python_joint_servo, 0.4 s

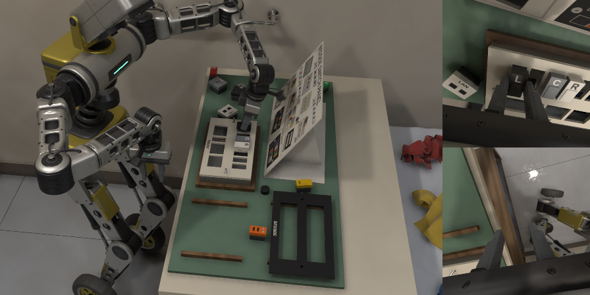R joints 94 55 -94 132 92 -88 -33, 319 -180 131, 0 0 -100, -94 -34 0, 40. L joints 97 44 -109 93 -72 81 64, 434 210 86, -22 -8 -97, 34 -94 0, 25. Torso joints 402. Base. Camera 1015 -1146 1311, -33 66 -67, 89 45 1
right.servo_j([1.649, 0.963, -1.643, 2.309, 1.599, -1.537, -0.577])
right.gripper.move(0.040)
left.servo_j([1.699, 0.774, -1.908, 1.617, -1.265, 1.420, 1.120])
left.gripper.move(0.025)
torso.move(0.402)
base.move(0.000, 0.000, 0.000)

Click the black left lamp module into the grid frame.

right.servo_j([1.648, 0.958, -1.644, 2.298, 1.601, -1.538, -0.583])
left.servo_j([1.642, 0.756, -1.922, 1.584, -1.293, 1.372, 1.101])
left.gripper.move(0.000)
